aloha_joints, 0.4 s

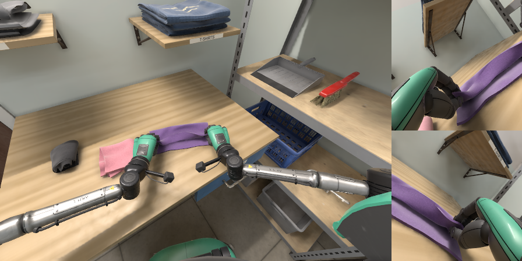R joints 34 55 -71 113 -40 -55 101, 519 -166 827, 64 3 -77, 76 3 64, 0, tips 19 45 122, 21 58 127, 4 51 124, -13 48 122, -28 50 109. L joints 48 44 -87 109 -38 -55 100, 517 52 829, 63 -16 -76, -74 18 -65, 0, tips 17 -46 121, 19 -61 127, 5 -50 122, -13 -50 122, -28 -52 110. Torso joints 266. Base. Head -12 42. Camera 125 -17 1319, 65 -16 -74, -21 -98 2
[0.845, 0.764, -1.512, 1.908, -0.664, -0.958, 1.749, 0.00, 0.017, -0.046, 0.121, 0.019, -0.061, 0.127, 0.005, -0.050, 0.122, -0.013, -0.050, 0.122, -0.028, -0.052, 0.110, 0.602, 0.958, -1.247, 1.976, -0.701, -0.961, 1.768, 0.00, 0.019, 0.045, 0.122, 0.021, 0.058, 0.127, 0.004, 0.051, 0.124, -0.013, 0.048, 0.122, -0.028, 0.050, 0.109, 0.266, 0.000, 0.000, 0.000, -0.211, 0.735]

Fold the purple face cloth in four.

[0.881, 0.798, -1.526, 1.974, -0.588, -0.980, 1.707, 0.14, 0.015, -0.033, 0.124, 0.021, -0.061, 0.126, 0.004, -0.062, 0.126, -0.012, -0.059, 0.122, -0.028, -0.063, 0.109, 0.615, 1.002, -1.245, 2.040, -0.635, -0.973, 1.727, 0.10, 0.015, 0.034, 0.124, 0.021, 0.059, 0.125, 0.004, 0.059, 0.125, -0.013, 0.060, 0.122, -0.027, 0.060, 0.109, 0.265, 0.000, 0.000, 0.000, -0.212, 0.734]
